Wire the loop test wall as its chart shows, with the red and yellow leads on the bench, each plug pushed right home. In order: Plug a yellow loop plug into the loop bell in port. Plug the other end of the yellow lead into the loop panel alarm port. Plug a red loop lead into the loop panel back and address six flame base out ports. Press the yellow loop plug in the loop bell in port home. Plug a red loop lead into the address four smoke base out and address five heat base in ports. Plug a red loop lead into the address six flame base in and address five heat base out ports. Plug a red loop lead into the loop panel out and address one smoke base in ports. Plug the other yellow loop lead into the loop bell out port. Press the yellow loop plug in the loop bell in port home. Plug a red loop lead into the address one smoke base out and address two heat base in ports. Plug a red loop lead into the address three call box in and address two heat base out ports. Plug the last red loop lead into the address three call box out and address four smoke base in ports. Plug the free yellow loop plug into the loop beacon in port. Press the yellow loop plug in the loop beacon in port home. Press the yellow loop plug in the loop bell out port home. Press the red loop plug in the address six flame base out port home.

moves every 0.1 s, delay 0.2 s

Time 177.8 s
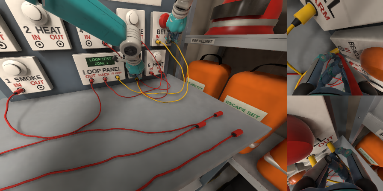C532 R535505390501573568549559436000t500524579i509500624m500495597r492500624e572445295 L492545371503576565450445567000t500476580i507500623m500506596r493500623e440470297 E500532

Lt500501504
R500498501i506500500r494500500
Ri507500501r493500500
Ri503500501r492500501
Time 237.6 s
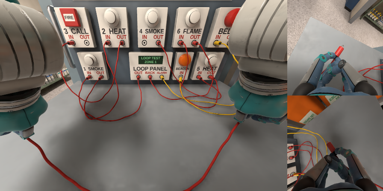C532 R560536295551580532428560465000t500524580i508500624m500495596r491500623e577438291 L433537286432571520439431539000t500476580i508500624m500505596r492500624e419449294 E500532

R459477517502476502500 L502477530494524506500e500475491
R459476522502477502500e488482491 L502477533494523506500
R459476531502478502500 L503476538495523506500
R459476537502479502500 L503475542495523506500
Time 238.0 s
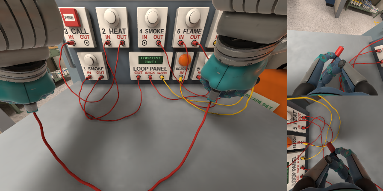C532 R542527303534580550443559443000t500524580i508500624m500495596r491500623e571430288 L434528299436568537463431563000t500476580i508500624m500505596r492500624e418438290 E500532

R460477539502479502500 L503474544494523507500
R460476540502479502500 L503473545494524507500
R460476540502479502500 L503473545494524506500
R461477540502480502500 L502475545494522506500
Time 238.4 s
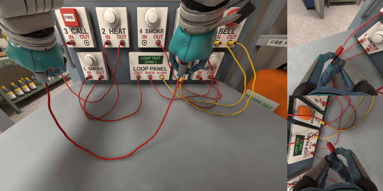C532 R523517320514579560462560429000t500524580i508500624m500495596r491500623e570427286 L435518318445566551493436576000t500476580i508500624m500505596r492500624e413430285 E500532

R463478540502480502500e495503502 L502477545495520506500
R469482541501483502500e494506503 L502481544496517505500
R477486541501488501500 L501485542498513503500
R486491537501492501500 L500490537499508502500
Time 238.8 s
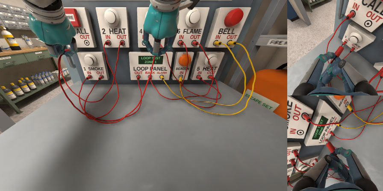C532 R507508338494578563482561423000t500524580i508500624m500495596r491500623e568428287 L436509338457567560522443579000t500476580i508500624m500505596r492500624e409426281 E500532

R493495532 L501495531e507505506
R498498524 L501498522e508504506
R500498516 L501499513
R500498508 L500498506
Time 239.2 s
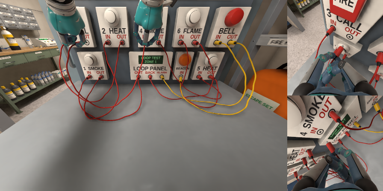C532 R501505353487577562489561422000t500524580i508500624m500495596r491500623e566433290 L437506353461567563531445578000t500476580i508500624m500505596r492500624e410428283 E500532

hold
hold
hold
hold
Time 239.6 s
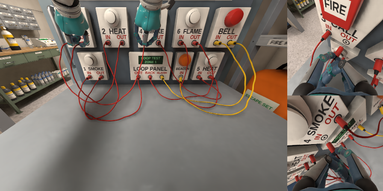C532 R501505357487577563489561422000t500524580i508500624m500495596r491500623e565435290 L437506356461567563531445578000t500476580i508500624m500505596r492500624e411429284 E500532

hold
R501497502499500500500 L500498503498499500500
R502495505498500500500 L501497506497498500500
R502496507498500500500 L502497508497498500500
R501497507498500500500 L502498508498499500500
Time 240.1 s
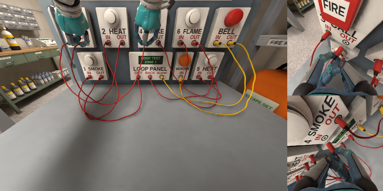C532 R501504358487578561489560421000t500524580i508500624m500495596r491500623e566435291 L437506358460569560530447580000t500476580i508500624m500505596r492500624e412430284 E500532

R500498506 L500498506
R500498504 L500498504
L500498503500500500500
hold
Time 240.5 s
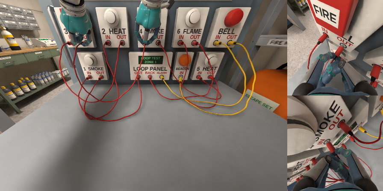C532 R501504361486579560489559420000t500524580i508500624m500495596r491500623e565437291 L437506360460570559529449581000t500476580i508500624m500505596r492500624e413431286 E500532

R500499501
hold
hold
hold
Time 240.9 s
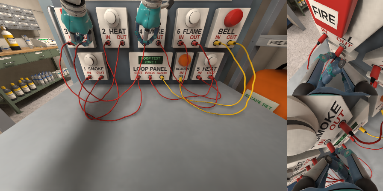C532 R501504361487579560489559420000t500524580i508500624m500495596r491500623e565437292 L437506361459570559529449581000t500476580i508500624m500505596r492500624e414431286 E500532

R500500503 L500498503
R500501505 L500498506
R500501508 L500499509
R501500511t500500505i497500499r504500500 L500499511t500500505i498500498r502500499
R501500511i496500498r505500500 L500499510i497500497r503500498
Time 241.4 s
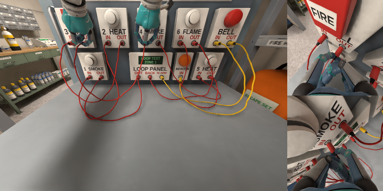C532 R501505362486579560489559420000t500524580i508500624m500495596r491500623e565438293 L437506362459570559529449581000t500476580i508500624m500505596r492500624e414432287 E500532

Ri494500497r506500499 Lr504500497
R501500503i492500497r508500498 L499499503i494500496r506500496
R502500501i490500496r508500497 L500499500i492500496
R501500501t500499504i488500494r509500495 Li491500497r508500497
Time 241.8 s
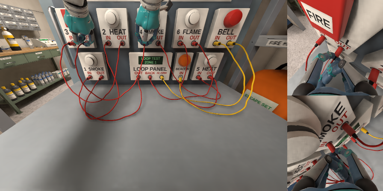C532 R501505363486579560489559420000t500524580i509500624m500495596r492500625e564439293 L437506363460570559529449581000t500476579i509500623m500505596r492500623e414432287 E500532

L500498500
hold
hold
R501499501 Lt500501504i506500500r494500500
hold
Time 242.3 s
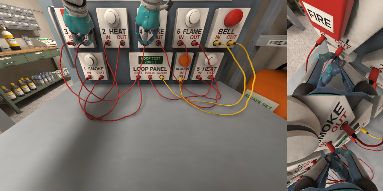C532 R501505363486579560489559420000t500523579i508500624m500494596r492500624e565439292 L437506362459570559529449581000t500476580i508500624m500505596r492500624e414432286 E500532

Lt500500505i506500500r494500500
Li506500500r493500500
Lr496500500
hold
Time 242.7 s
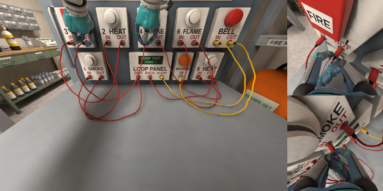C532 R501505363486579560489559420000t500523579i508500624m500494596r492500624e565439292 L437505363460570559529449581000t500476579i514500624m500506596r486500624e414432286 E500532

Li501500500
Lt500501504
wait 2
Ri506500500r494500500
Rt500500505 Lt500500505
Ri506500500r494500500
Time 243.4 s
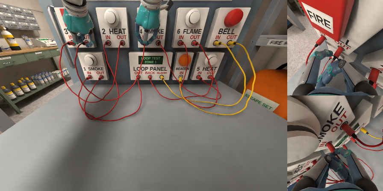C532 R501505363486579560489559420000t500523579i508500624m500494596r491500624e565439292 L437505363460570559529449581000t500477579i517500624m500506596r483500624e414432286 E500532

Rt500500506i507500500m500494490r494500500 Lt500500506
Ri504500501r493500501
Ri501500501
Rt500500504r499500500
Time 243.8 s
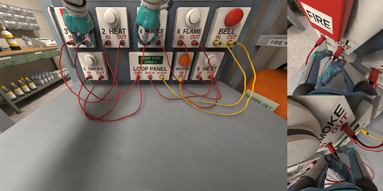C532 R501505363487579560489559420000t500523580i516500624m500494596r484500624e565439292 L437506363460570559529449581000t500476580i517500624m500506596r483500624e414432286 E500532

Ri500500499 Lt500500504
Rr502500499 Lt500501504
hold
Rr501500499
Rt500500505 Lt500500505
R500498498
R500496495t500500506 L501497497t500500506
R501494491 L501496494
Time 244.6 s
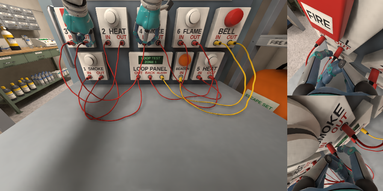C532 R501505363487579560489559420000t500524579i516500623m500494596r483500623e565439292 L437505363460570559529449581000t500477579i517500624m500506596r483500624e414432286 E500532

R504492483e506485494 L502494491
R507492473t500500504 L503494487
R510497461t500499504 L504495479t500500504
R515502453500501500500 L504497473t500501504
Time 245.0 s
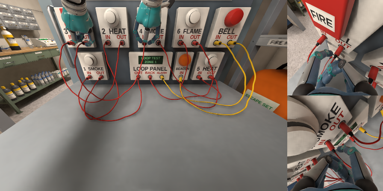C532 R502503358487579560489559420000t500524580i516500623m500495596r483500623e568433290 L438504360460570559529449581000t500476580i517500624m500505596r483500624e413430285 E500532

R522508449500504499500 L503499468e496488491
R528514449500508497500t500500505 L502502463500499499500e496488491
R534518453499514495500 L501504460500497498500t500500505
R539519457499519495500t500500506e500492495 L500506460501496497500
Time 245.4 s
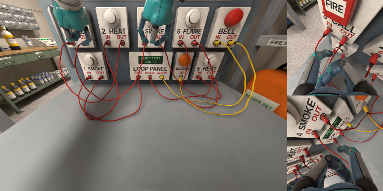C532 R510505338490579561486559421000t500523579i516500623m500494596r483500623e575425285 L439504348460570559529448581000t500477579i517500624m500506596r483500624e411425281 E500532

R544522461499522494500 L499506463502493495500t500500506
R546522464499524493500 L499504465503491493500
R548523467499525493500 L500503468504488491500
R550523471499524494500t500500504 L500502471504486490500
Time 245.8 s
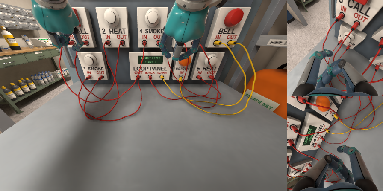C532 R528514321513579560469560426000t500524580i516500623m500494596r483500623e575424285 L439506332459571558519445581000t500476579i517500624m500506596r483500624e408423279 E500532

R552524478499521495500e509513507 L499502472504485489500t500500504
R554525484499519497500e516514506 L499501473505485489500t500501504
R556525489499518499500 L499501473505485488500
R556525493500516500500 L499501473505484488500
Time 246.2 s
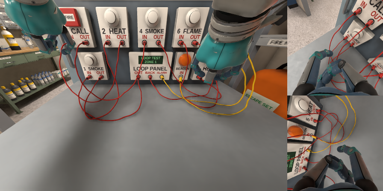C532 R551525310538578550452563439000t500524580i516500623m500495596r483500623e579429287 L439508320459573554494438578000t500476580i517500624m500505596r483500624e406423278 E500532

R554526497500514500500t500500505e545530502 L500501473505485489500t500500505
R548525501500512499500e551537499 L500501475504486490500
R539523506500509499500e544534496 L500501479503488491500t500500506
R528519510500505500500e530528495 L499501483503490492500
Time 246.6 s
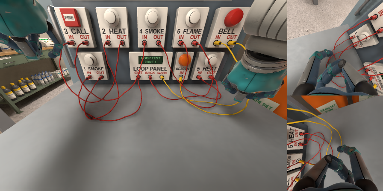C532 R574537307548578539439562451000t500524579i516500623m500494596r483500623e597441288 L439509309459576551468436569000t500477579i517500624m500506596r483500624e404423277 E500532

R517513511500502500500e517518497 L498500487502493495500
R509508509t500500504e507510499 L499500491501495497500
R503503505 L500499495t500500504
R501500501
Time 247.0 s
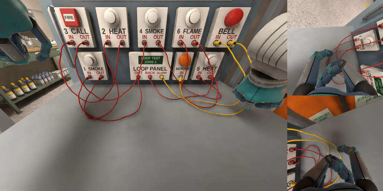C532 R585545312551578536436562455000t500524580i516500623m500495596r483500623e606449286 L439509302460578549452437561000t500476580i517500624m500505596r483500624e402423276 E500532

hold
Rt500500505
hold
Lt500500505
hold
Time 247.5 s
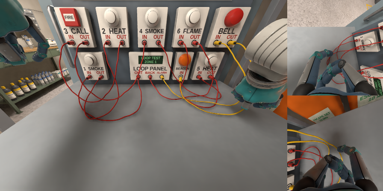C532 R585545312551578536436562455000t500524579i516500623m500494596r483500623e606449286 L439509301460578548451437561000t500476579i517500624m500505596r483500624e402423276 E500532

hold
R504505502
R508511505t500500504
R511516507e507517500 Lt500501504
R512517508e511522498
R510514506e509518498
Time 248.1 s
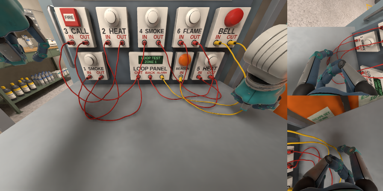C532 R587548314551578536436562455000t500524580i516500623m500495596r483500623e607453286 L439509301460578549451437561000t500476580i517500624m500505596r483500624e402423276 E500532

R507508503t500500505
R503503501 Lt500500505
hold
Lt500500506
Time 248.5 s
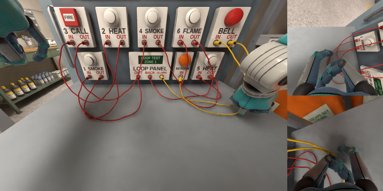C532 R591554316551578536436563455000t500524579i516500623m500495596r483500623e610458286 L439509301460578549451437561000t500477579i517500624m500506596r483500624e402423276 E500532

hold
hold
Rt500500504i494500500r506500500
Rt500499504 Lt500500504
Ri494500500r506500500 Lt500501504
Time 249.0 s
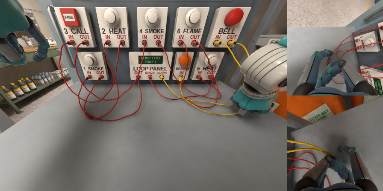C532 R591554316551578536436562455000t500524580i516500624m500495596r484500623e610458286 L439509301460578549451437561000t500476580i517500624m500505596r483500624e402423276 E500532

Ri494500499r507500499
Rt500500505
Lt500500505
Rt500500506
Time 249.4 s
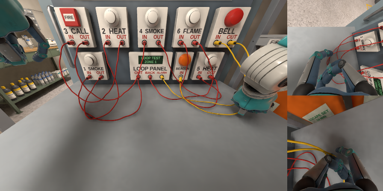C532 R591554316551578536436562455000t500523579i509500623m500494596r491500623e610458286 L439509301460578549451437561000t500477579i517500624m500506596r483500624e402423276 E500532

Lt500500506
hold
hold
R495494497500505500500t500500504
R490489493500510500500 Lt500500504
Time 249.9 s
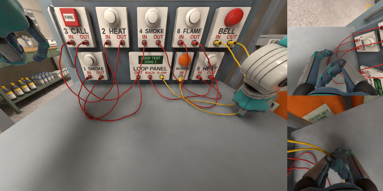C532 R591554316551578536436562455000t500524580i507500623m500495596r493500623e610458286 L439509301460578549451437561000t500476580i517500624m500505596r483500624e402423276 E500532

R484484490500514500500 Lt500501504
R480481487500518500500
R476480488500517500500
R472480490500515500500t500500505 Lt500500505
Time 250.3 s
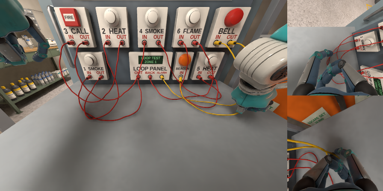C532 R586550313556578527430562466000t500524579i507500623m500494596r494500623e606456288 L439509301460578549451437561000t500477579i517500624m500505596r483500624e402423276 E500532

R469480491500513500500
R468481492500511500500 Lt500500506
R468481493500511500500
R468481492500511500500
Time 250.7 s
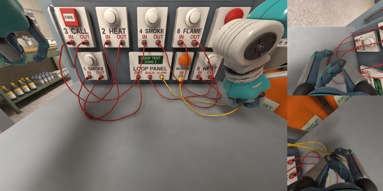C532 R574541309561578515424562482000t500524579i507500623m500494596r493500623e597454292 L439509301460578549451437561000t500476579i517500624m500506596r483500624e402423276 E500532

R469482491500509500500t500500504e475493506
R471483491500507500500 Lt500500504
R472483490500506500500 Lt500501504
R473483488500505500500
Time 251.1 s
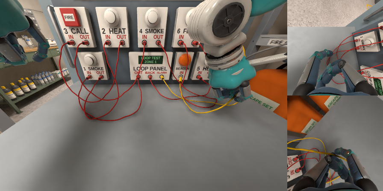C532 R561534305562578506422562493000t500524580i507500623m500495596r493500623e586452294 L439509301460578549451437561000t500476580i517500624m500505596r483500624e402423276 E500532

R474484488500504500500t500500505
R474484488500503500500 Lt500500505
R475485488500503500500
R477486488e478489499 Lt500500506
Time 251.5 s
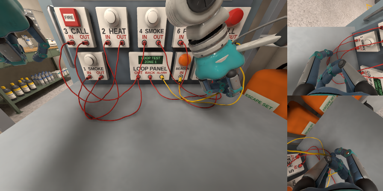C532 R550528301563578501422563498000t500524579i507500623m500494596r493500623e578450295 L439509301460578549451437561000t500477579i517500624m500506596r483500624e402423276 E500532

R479488488e474481496
R482490487
R485492489t500500504r501500500
R490494492 Lt500500504
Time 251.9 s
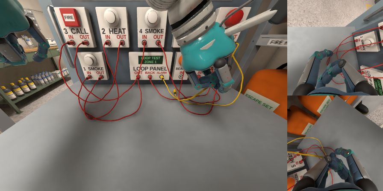C532 R540522296563578500422563500000t500524580i507500623m500495596r492500623e568444294 L439509301460578548451437561000t500476580i517500624m500505596r483500624e402423276 E500532

R495496496 Lt500501504
hold
Rt500500505
Lt500500505
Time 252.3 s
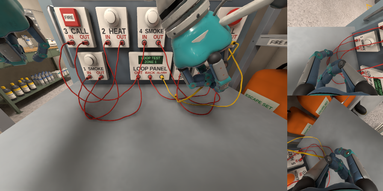C532 R536521293563578500422563500000t500524579i507500623m500495596r492500624e566444294 L439509301460578548451437561000t500477579i517500624m500505596r483500624e402423276 E500532

hold
Lt500500506
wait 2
Rt500500504 L494503505501502500500
Rt500499504 L487508513501505500500t500500504
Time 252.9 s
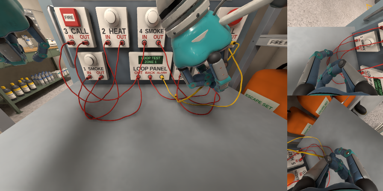C532 R537521293563578500422563500000t500524580i507500623m500495596r492500624e566444294 L439509301460578549451437561000t500476580i517500624m500505596r483500624e402423276 E500532

L478515521500509500500t500501504e474513494
L470520526500513500500e466516489
Rt500500505 L466523524500514500500
L467523519500514500500t500500505e460524482
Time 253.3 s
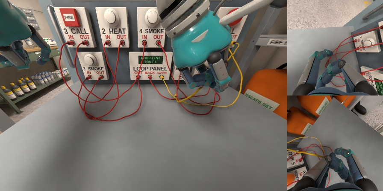C532 R537521293563578500422563500000t500523579i507500623m500494596r492500624e566444294 L432515308465578552457437565000t500477579i517500624m500505596r483500624e392428274 E500532

Rt500500506 L475517511501511500500e466524483
L483510506501507500500t500500506e477516487
L492504502
L497500500500501500500
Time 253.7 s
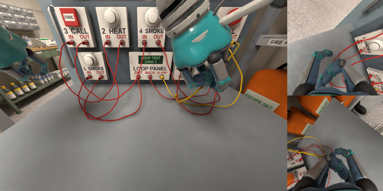C532 R537520293563578500422563500000t500524579i507500623m500494596r492500624e567444294 L420523316475578558469437572000t500476579i517500624m500506596r483500624e379437267 E500532

R500499499t500500504 L500499499
Lt500500504
R499498499 Lt500501504
R497494501
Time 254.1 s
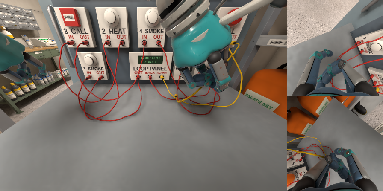C532 R537521293563578500422563500000t500524580i507500623m500495596r492500624e566444294 L419524316476578558471437572000t500476580i517500624m500505596r483500624e378437266 E500532

R493489503
R489484505t500500505 Lt500500505
R486480506e487486494
R482480506e481480491 Lt500500506
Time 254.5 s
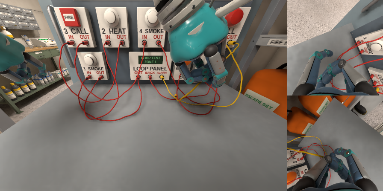C532 R534517295563578500422563500000t500524579i507500623m500494596r492500624e565442293 L419524316476578558471437572000t500477579i517500624m500506596r483500624e378437266 E500532

R480483505
R478487503
R478492501t500500504e477496494
R480501497e475495493 Lt500500504
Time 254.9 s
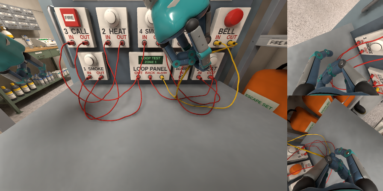C532 R526510298563578500422563500000t500524580i507500623m500495596r491500624e557437291 L419525316476578558471437572000t500476580i517500624m500505596r483500624e378437266 E500532

R483511494501500500500e478503496 Lt500501504
R486518491e482510499
R488522491t500500505
R491523491 Lt500500505
